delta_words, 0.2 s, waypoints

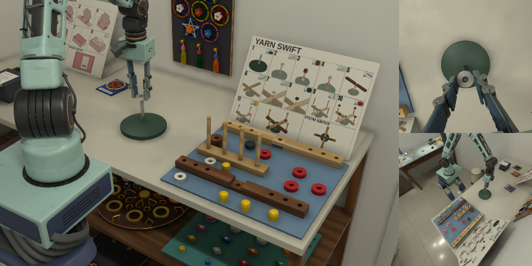R -188 693 1338, 1 100 1, -91 1 41, 33. Base. Camera 1610, 0 54 84, 100 0 0

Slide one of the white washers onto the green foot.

R down 5 tipaway 0 close 4 B500500500
